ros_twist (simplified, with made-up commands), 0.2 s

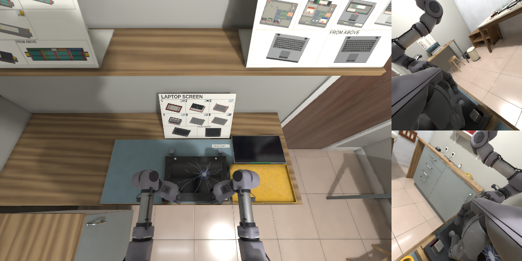R 251 -117 47, -7 15 -99, -37 91 17, 11, tips 15 28 109, 22 65 109, 5 44 74, -11 40 66, -27 38 59. L 250 115 47, -7 -16 -99, 37 91 -17, 11, tips 15 -29 108, 22 -65 110, 5 -43 74, -11 -40 66, -27 -38 59. Base. Head 0 64. Camera 221 0 917, 43 0 -90, 0 -100 0

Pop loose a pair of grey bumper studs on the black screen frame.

right_twist: {linear: {x: -0.010, y: 0.001, z: -0.044}, angular: {x: 0.00, y: 0.00, z: 0.00}}
right_gripper: {position: 0.011}
right_thumb: {thumb_x: 0.000, thumb_y: 0.000, thumb_z: 0.000}
right_index: {index_x: 0.000, index_y: 0.000, index_z: 0.000}
right_middle: {middle_x: 0.000, middle_y: 0.000, middle_z: 0.000}
right_ring: {ring_x: 0.000, ring_y: 0.000, ring_z: 0.000}
right_little: {little_x: 0.000, little_y: 0.000, little_z: 0.000}
left_twist: {linear: {x: -0.006, y: 0.000, z: -0.044}, angular: {x: 0.00, y: 0.00, z: 0.00}}
left_gripper: {position: 0.011}
left_thumb: {thumb_x: 0.000, thumb_y: 0.000, thumb_z: 0.000}
left_index: {index_x: 0.000, index_y: 0.000, index_z: 0.000}
left_middle: {middle_x: 0.000, middle_y: 0.000, middle_z: 0.000}
left_ring: {ring_x: 0.000, ring_y: 0.000, ring_z: 0.000}
left_little: {little_x: 0.000, little_y: 0.000, little_z: 0.000}
cmd_vel: {linear: {x: 0.000, y: 0.000}, angular: {z: 0.00}}
head: {pan: 0.00, tilt: 0.00}
